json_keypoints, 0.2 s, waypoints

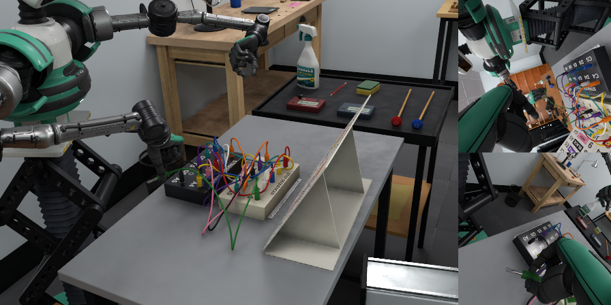R 348 -219 968, 1 2 -100, 3 100 2, 2, tips 15 35 124, 17 58 125, 7 45 63, -10 43 56, -22 42 51. L 562 202 1074, 26 -86 -43, 95 30 -1, 8, tips 15 -30 124, 15 -63 125, 6 -43 74, -10 -40 66, -22 -39 59. Base. Camera 580 -1249 1550, -6 89 -46, 100 3 -7
{"right": {"points": [347.0, -222.1, 1088.2, 347.8, -230.2, 968.0, 348.5, -208.6, 968.5], "thumb": [14.7, 34.8, 124.1], "index": [17.2, 58.0, 125.0], "middle": [6.7, 44.8, 63.2], "ring": [-10.2, 42.9, 56.1], "little": [-22.0, 42.3, 50.5]}, "left": {"points": [530.8, 305.6, 1126.2, 576.0, 206.2, 1074.3, 548.9, 197.8, 1074.6], "thumb": [15.3, -29.9, 124.1], "index": [15.2, -63.3, 125.4], "middle": [6.3, -43.3, 74.1], "ring": [-9.9, -40.4, 65.8], "little": [-21.5, -38.8, 59.4]}, "base": [0.0, 0.0, 0.000]}

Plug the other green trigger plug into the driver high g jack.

{"right": {"points": [338.4, -185.1, 1086.3, 358.0, -193.1, 967.7, 360.1, -173.2, 968.4], "thumb": [16.2, 49.4, 119.3], "index": [18.7, 44.7, 119.9], "middle": [6.7, 44.3, 63.5], "ring": [-10.5, 42.4, 56.0], "little": [-21.5, 41.9, 50.9]}, "left": {"points": [530.9, 305.7, 1126.2, 576.1, 206.4, 1074.2, 548.9, 197.9, 1074.6], "thumb": [15.1, -29.4, 124.5], "index": [15.2, -63.1, 125.9], "middle": [6.2, -43.4, 74.0], "ring": [-9.9, -40.3, 65.2], "little": [-21.0, -39.5, 58.8]}, "base": [0.0, 0.1, 0.001]}
